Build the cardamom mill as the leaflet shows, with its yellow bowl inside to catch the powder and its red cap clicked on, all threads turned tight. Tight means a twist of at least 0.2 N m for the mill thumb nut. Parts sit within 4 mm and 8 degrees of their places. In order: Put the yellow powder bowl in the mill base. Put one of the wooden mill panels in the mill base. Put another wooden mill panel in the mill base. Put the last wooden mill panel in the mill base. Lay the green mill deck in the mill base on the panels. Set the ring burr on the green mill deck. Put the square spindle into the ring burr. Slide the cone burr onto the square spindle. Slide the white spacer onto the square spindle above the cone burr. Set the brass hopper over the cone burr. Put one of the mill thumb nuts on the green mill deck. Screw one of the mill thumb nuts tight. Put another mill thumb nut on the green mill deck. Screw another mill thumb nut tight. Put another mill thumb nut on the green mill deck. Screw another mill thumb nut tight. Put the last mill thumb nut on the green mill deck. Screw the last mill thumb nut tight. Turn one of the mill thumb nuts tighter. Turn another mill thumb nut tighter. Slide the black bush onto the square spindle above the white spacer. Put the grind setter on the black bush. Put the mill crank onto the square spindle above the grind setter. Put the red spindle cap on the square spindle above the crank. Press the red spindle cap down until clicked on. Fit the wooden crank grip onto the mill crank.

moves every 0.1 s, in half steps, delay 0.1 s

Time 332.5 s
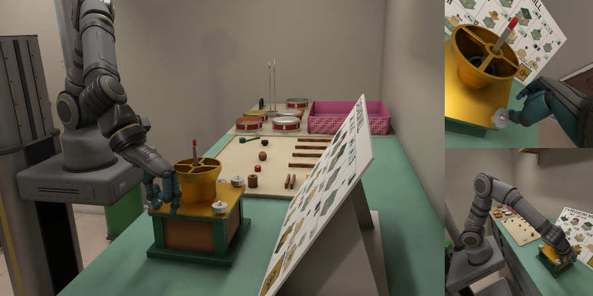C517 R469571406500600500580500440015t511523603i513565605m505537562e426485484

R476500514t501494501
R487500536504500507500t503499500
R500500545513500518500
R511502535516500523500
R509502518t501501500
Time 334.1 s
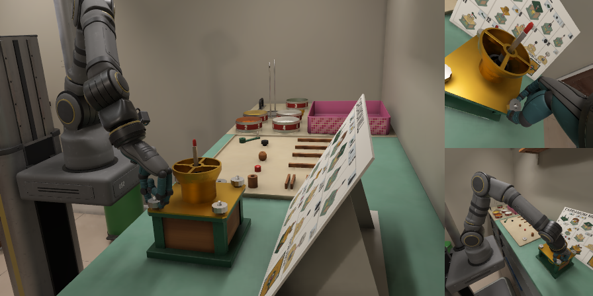C517 R466571413489599507580513441010t513523604i513554604m505537559e426484488

Rt505538480
Rm500500498
Rt505538479m500500498
hold
R502500499501504502500
R502500499501510502500m500501499
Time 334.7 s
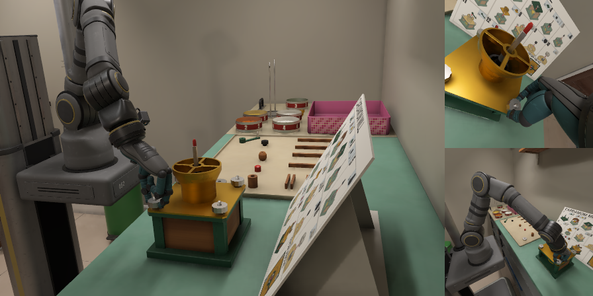C517 R466571413490599507579513441009t513523604i513554604m505537554e426484488

R502500499500522500500
R502500499500532500500
R501500497500540500500
R501500497500544500500
R499500498500544500500e529504526
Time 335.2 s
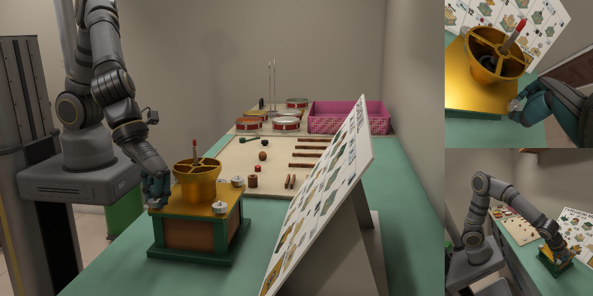C517 R466571414491599510565513425010t509523604i514554604m505538553e427483490

R499500498501544502500
R498500496501544502500t512538479
R498500496500544500500
R498500496500544500500
R499500498500544500500
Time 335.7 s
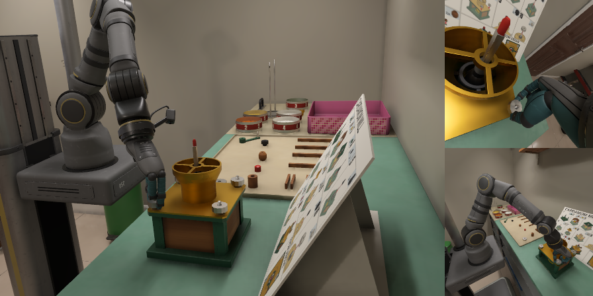C517 R466572414496599513536513407009t506524603i515553604m505538553e434485496

R499500498501540502500t515539479
R497500499501530502500
R497498499501520502500
R497498499500516500500t517539478
R497500499500516500500
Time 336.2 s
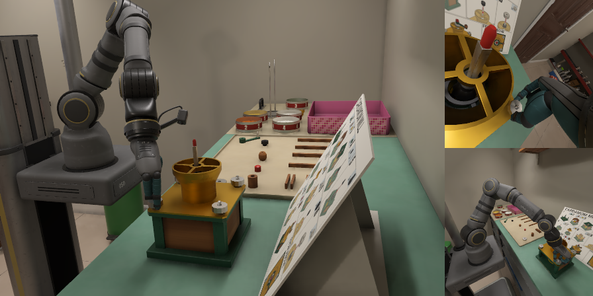C517 R466572413499599513512513402009t505524603i515553604m505538553e442489501

R497500499501516502500t518539477
R500500500500500500500
hold
Rt519539477
hold
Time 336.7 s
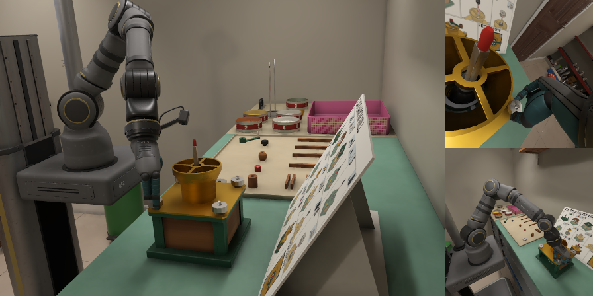C517 R466572413500599513508513401009t505524603i515553604m505538553e443490502

hold
Rt519540476i505467481
R499498498503508501500
R497498499504516503500
R499498498504522503500t520540476i506467481
R499498498501522502500
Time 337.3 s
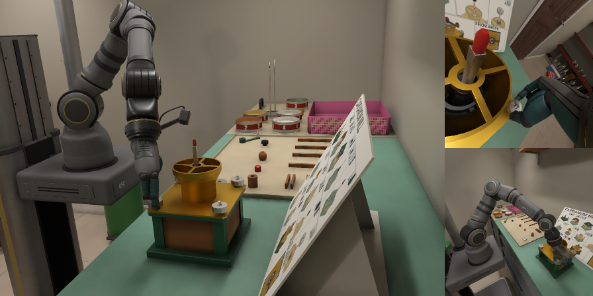C517 R466571413500599514504514401009t508524603i515554604m505538553e444491503

hold
Ri506468482
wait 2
Rt511523492i502482493
Rt499500500i500499500
Rt500499500i500501500
R500498500t501499500i500502500
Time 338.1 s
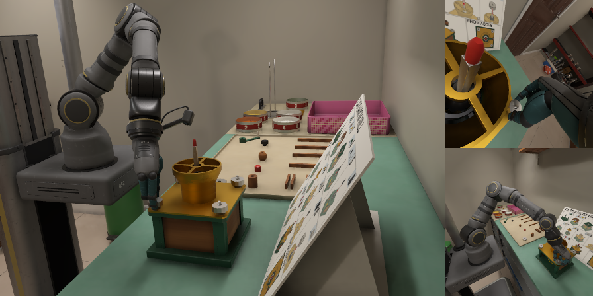C517 R466571413501599514497514401011t508522604i514554604m505538553e447493504

Rt502499500i500502500
Rt502498500i500502500
Rt503492500i500507501m500499503
Rt503493500i499508501m500500505
Rt503497500m500500505
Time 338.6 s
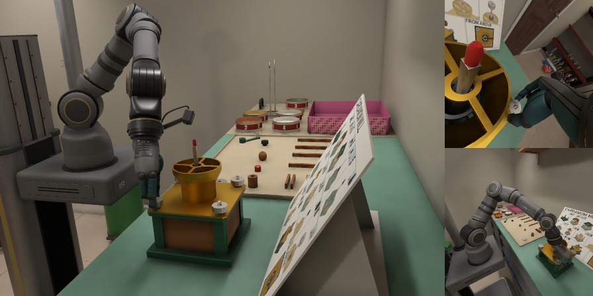C517 R466571413501599514496514401017t510518604i514559605m505538554e447493504

Ri499501500m500500505
Rt501502500m500499504
Ri500498500m500499504
hold
hold
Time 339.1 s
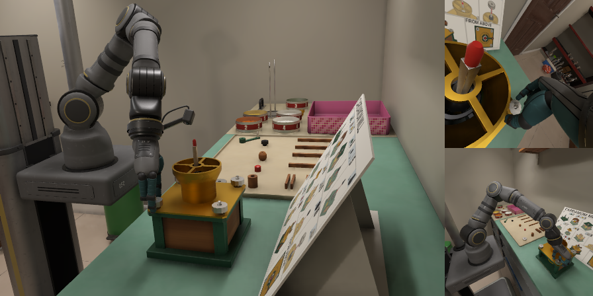C517 R466571413501599514496514401022t512515604i513563605m505537561e447493504

hold
hold
R497500499
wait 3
R502488499
R502474499500496500500t500499500i500501500
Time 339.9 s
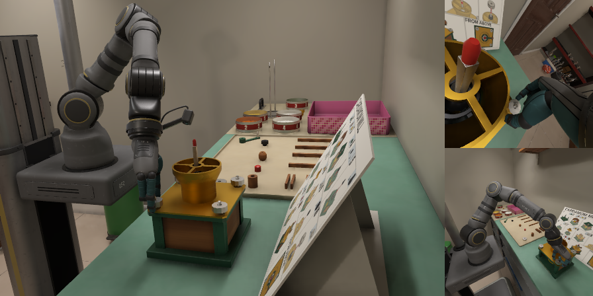C517 R465571413501599514496514401021t513516604i513563605m505536562e447493504

R503452501498492501500
R505434502496488500500
R512414505496482500500
R521400510496476500500
R530396516494470501500
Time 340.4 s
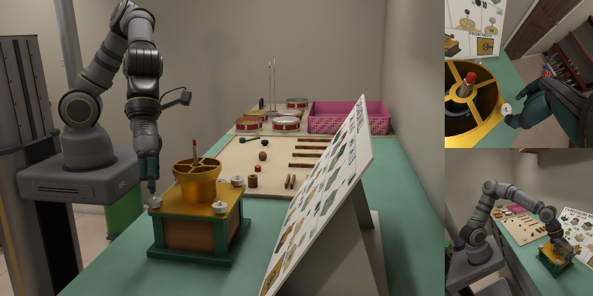C517 R466562414500599512501512401022t512515604i513563605m505536562e442489507

R543404523493468499500
R559422533492466497500e471486523
R573444539492466497500e484492521
R583474546492466497500
R588502546492468497500
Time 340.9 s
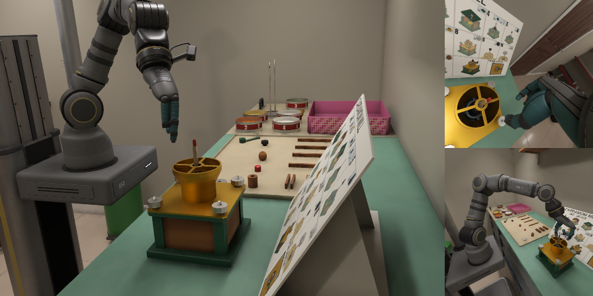C517 R477540420498600506528506404022t512515604i513563605m505536562e434484512

R586532546492468497500
R583554546493466495500
R572574540493466495500
R561586532493466495500
R547586526495470494500
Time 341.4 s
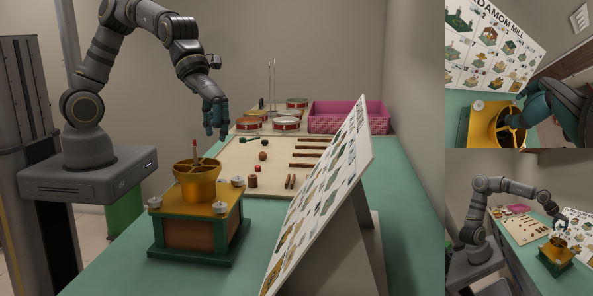C517 R496547430500600499552499415022t512515604i513563605m505536562e435485513

R534578519496474496500
R520560513496482496500
R512546505498486496500
R506526504
hold
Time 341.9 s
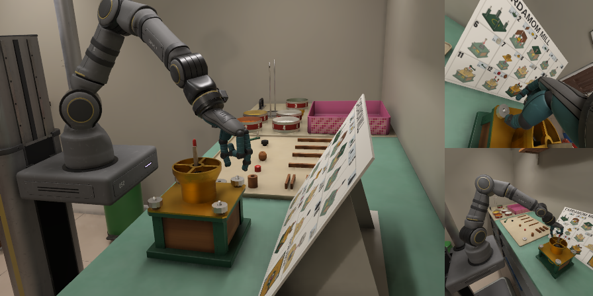C517 R504563434504600495567494426022t512515604i513563605m505536562e436485507

hold
hold
hold
R499508498t501501500i500499500
R497516499498500501500
R497524499t500501500
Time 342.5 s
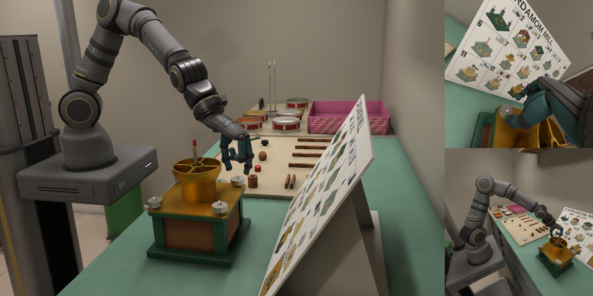C517 R504565434505600496568494427022t513515604i513563605m505536562e436485506

R497526499
R497524499
R500520500
R500512500
hold
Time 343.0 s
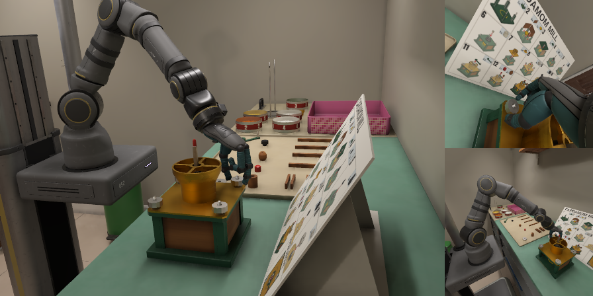C517 R504571434504600495568493427021t513516604i513563605m505536562e437486505

hold
Rt500502500i500497500
Rt500504500i500495500
Ri500495500
Rt500504500i500495500
Rt500503500i500495500
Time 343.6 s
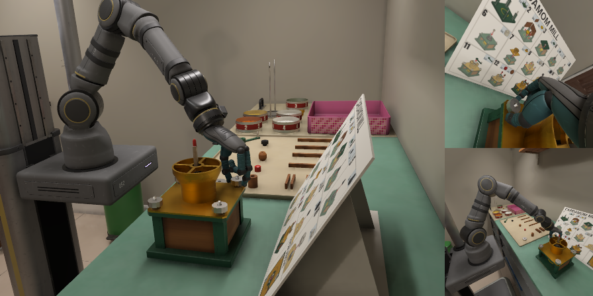C517 R504571434504600495568493427016t513519604i513559605m505536562e438486504

Rt500503500i500497500
Rt500503500i500500499
Rt500499500i500497499
Rt501514496i502482494m500500499
Rt503529488i505468486m500500497
Rt505539479i508460476
Rm500500497
Rm500500497
Rt506537480
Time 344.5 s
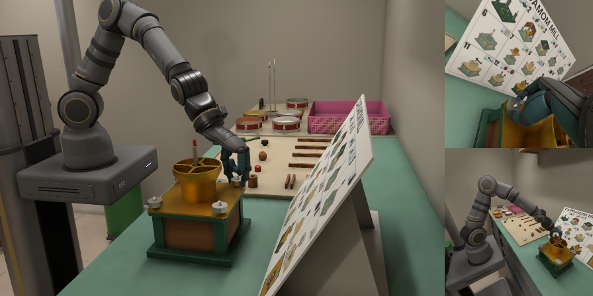C517 R504571434504600495568493427009t512524604i513554605m505536559e438486504

Rm500500497
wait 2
R500500500499506498500m500500498
R500500500499514498500
R500500500499520498500
R500500500500522500500m500501498
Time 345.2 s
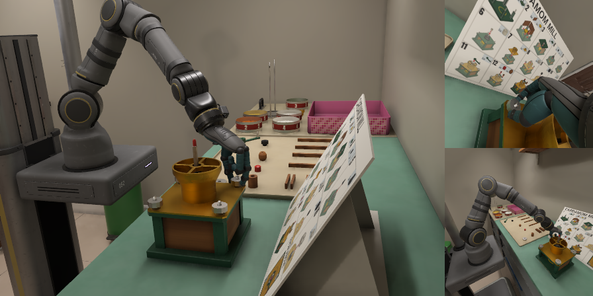C517 R504571435505600494564493424009t511524604i514555605m506537554e439486506

R500500500500522500500
R500498500500522500500
R499500498500522500500
R499498498500522500500t511537480
R499498498500522500500
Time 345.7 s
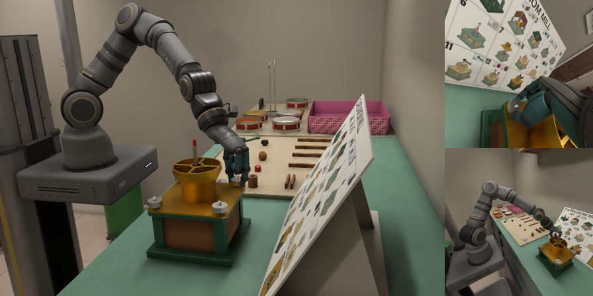C517 R504571435504600494551493414009t508524603i514554605m506538553e445492515

R499498498500522500500
R499498498500522500500
R499498498500522500500t514537480i507462476
R499498498500518500500
R497498499500512500500t516537479
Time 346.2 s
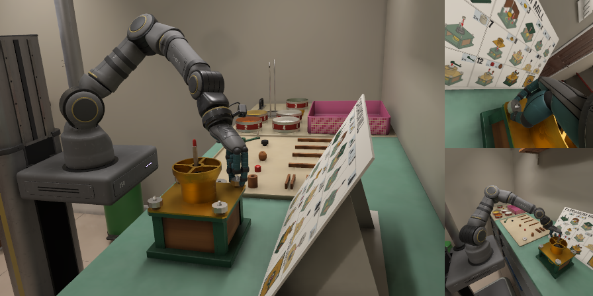C517 R504571435503600493536493407008t506525603i515554605m506538553e450498522

R497498499500510500500
R497498499500508500500
R497498499500508500500t517537479
R497498499500508500500
R497498499500510500500t518538479i507462477e511520513
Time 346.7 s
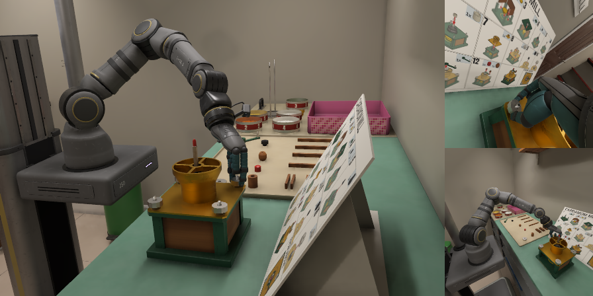C517 R504571435503600493530493405009t506525603i515554605m506538553e452501524

R499498498500510500500
R499498498500508500500
R499498498500508500500t518538478
R499500498500498500500
hold
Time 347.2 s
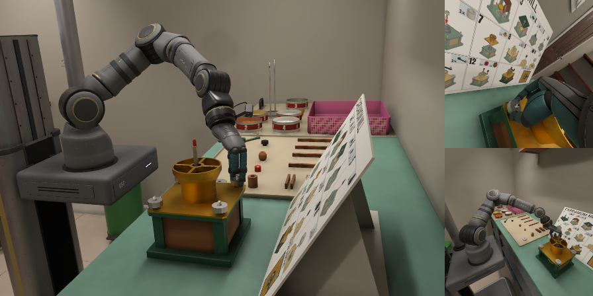C517 R504571435502600493525493403009t507524603i514554605m506538553e454505526

Rt519539477i508463477
hold
hold
R500498500500510500500
R500498500500516500500
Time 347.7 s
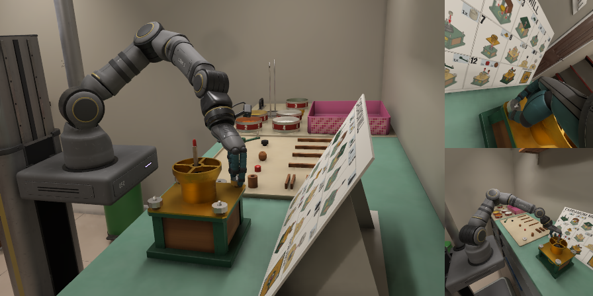C517 R504571435502600493527493404010t510524604i513554605m506538553e453503525

R500498500500516500500
hold
Rt517539476i509463478
hold
hold
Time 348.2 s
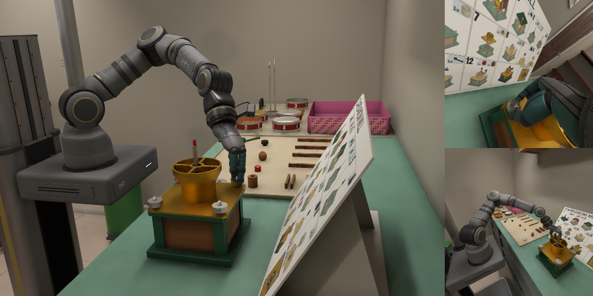C517 R504571435502600493521493402010t510523604i513554605m506538553e455506527

Rt510522492i503479492
Rt499500500i500499500
Rt500499500i500501500
Rt501499500i501501500
Rt502499500i500501500
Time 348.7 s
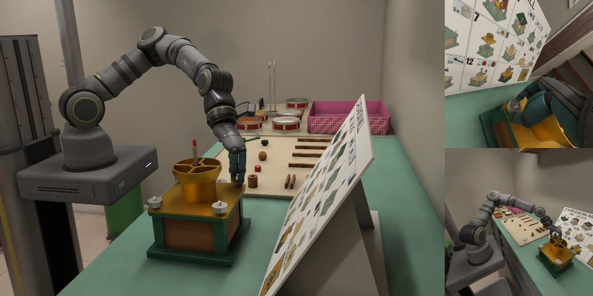C517 R504571435502600493520493402013t508521604i513557606m506538553e455507527

Rt501498500i500502500
Rt502492500i499507500m500499504
Rt503493500i499508499m500499506
Rt503496501i500505500m500498506
Ri500500499m500500505
Rt501501500i500498500m500500504
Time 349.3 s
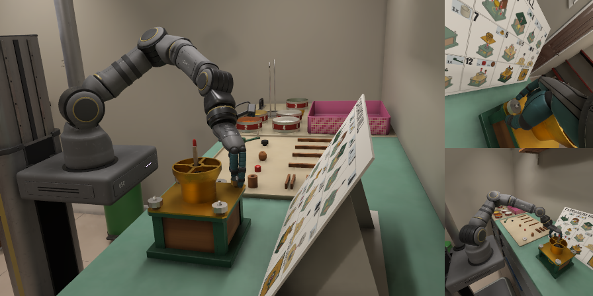C517 R504571435502600493520493402023t512515604i513564605m506536558e455507527

hold
Rt500501500
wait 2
R499488498
R499474498501498502500t500499500i500501500
R499460498501494502500
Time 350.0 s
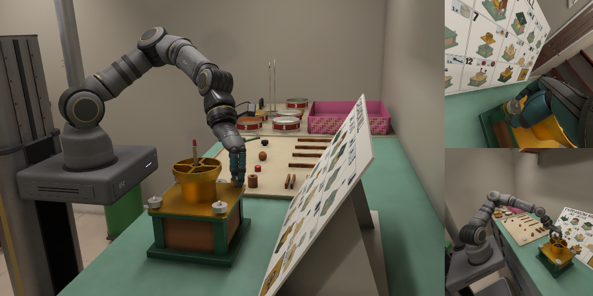C517 R504571435502600493520493402021t513516605i513562605m506536562e455507527

R498454496503488501500
R497446490504480500500
R496440484504474500500
R496444478505466502500
R494454474505460502500
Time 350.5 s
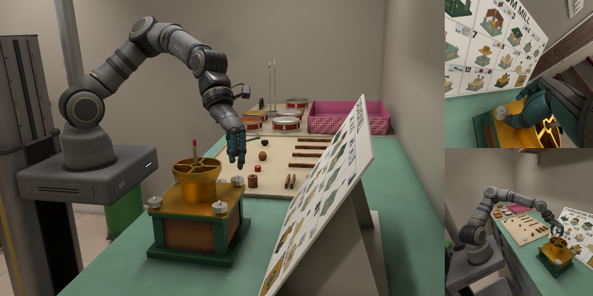C517 R504560433502600495531495405022t512515605i513563605m506536562e450499523

R492462466506456504500
R489468461506456504500
R489474456506456504500
R488478454506456504500
R487484453504454504500
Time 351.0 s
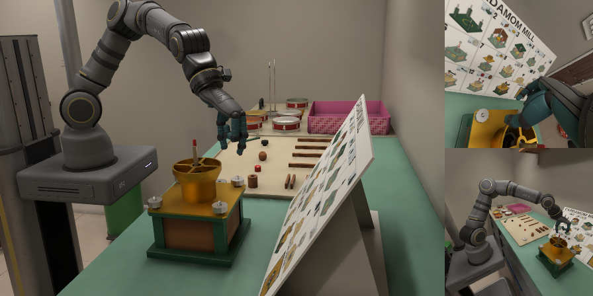C517 R502551426500600500560500420022t512515605i513563605m506536562e440488508

R487490451504454503500
R487500451504456503500
R487508451504456504500e513522437
R488516454505456506500
R490522458503456505500
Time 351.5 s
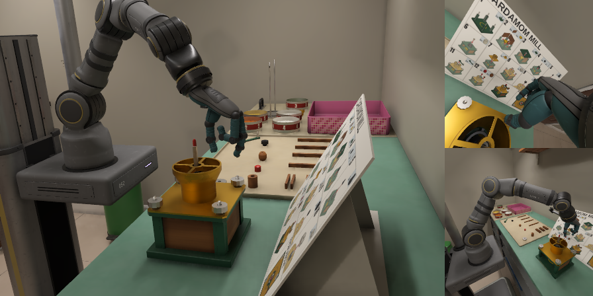C517 R499549415496600503584505446022t512515605i513563605m506536562e439488492

R490530462503456505500
R491536469503456505500
R494542474503456505500
R495544480503456505500
R497542486501460506500
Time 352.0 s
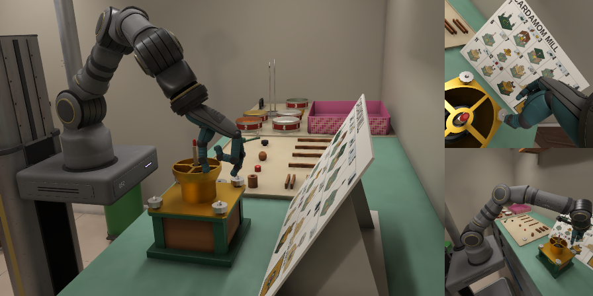C517 R496556407490599502597511479022t512515605i513563605m506536562e442497478

R497536490500466504500
R500528496499476503500
R499520498501482502500
R500512500
hold
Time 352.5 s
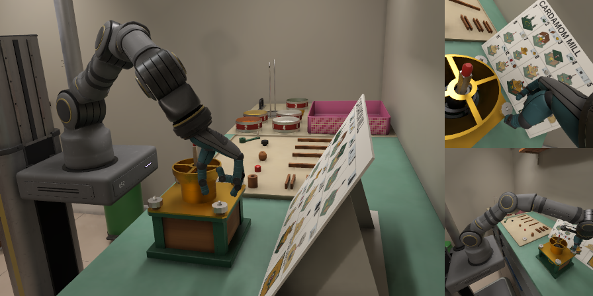C517 R496564405486599500599514504022t512515605i513563605m506536562e443503470

hold
hold
R500510500t500503500i500498500
R499524498498500501500t501507499i501494499m500500499
R497532499t500503500i500498500m500500501
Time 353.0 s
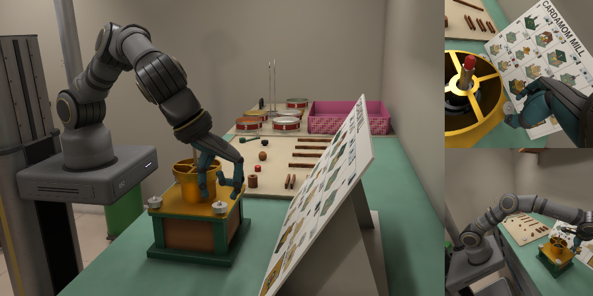C517 R496566405486599500599514506021t513516605i513562605m506536562e443504470

R498530501t500499500i500501500
R498520501
R500510500
hold
Rt500503500i500498500
